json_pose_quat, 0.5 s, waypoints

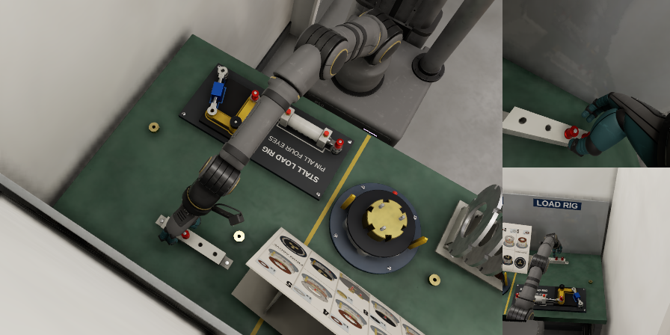R 676 -132 69, 0 1 -100, 91 -42 0, 40, tips 13 13 105, 17 66 105, 4 66 105. Base. Camera 790 63 1066, -30 -14 -94, -53 85 4
{"arm": {"position": [0.676, -0.132, 0.069], "rotation": [0.003, -0.843, -0.538, -0.002], "gripper": 0.040, "thumb": [0.013, 0.013, 0.105], "index": [0.017, 0.066, 0.105], "middle": [0.004, 0.066, 0.105]}, "base": [0.000, 0.000, 0.000]}

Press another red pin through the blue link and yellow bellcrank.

{"arm": {"position": [0.673, -0.132, 0.053], "rotation": [0.000, -0.843, -0.538, 0.001], "gripper": 0.030, "thumb": [0.013, 0.018, 0.105], "index": [0.017, 0.061, 0.105], "middle": [0.004, 0.062, 0.105]}}
